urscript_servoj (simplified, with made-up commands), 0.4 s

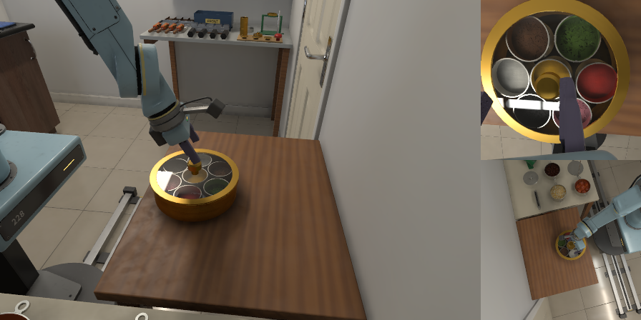R joints -7 26 -2 127 68 5 103, 530 54 113, 42 9 -90, 22 -97 0, 72. Torso joints 519. Base. Camera 649 -412 450, -4 81 -59, 100 8 4
servoj([-0.1262, 0.4527, -0.0397, 2.2247, 1.1796, 0.0857, 1.8029])
rq_move(0)
set_torso([0.519])
set_base([0.000, 0.000, 0.0000])

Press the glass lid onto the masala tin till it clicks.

servoj([-0.4109, 0.3225, -0.3811, 2.2495, 0.8110, 0.2694, 2.0958])
set_base([0.000, 0.000, -0.0001])
